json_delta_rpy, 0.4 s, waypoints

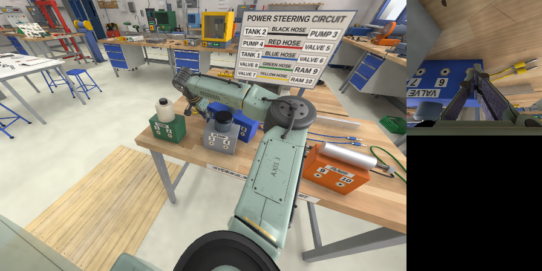R 792 236 76, 47 -20 -86, 37 93 -1, 0. Base. Head 22 42. Camera 231 31 473, 69 27 -67, 37 -93 0

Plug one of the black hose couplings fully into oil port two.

{"arm": {"position": {"x": 25.8, "y": -6.8, "z": -1.8}, "rotation": {"roll": -0.1, "pitch": -1.1, "yaw": -1.0}}, "base": {"forward": 0.1, "left": 0.0, "turn_left": 0.0}}
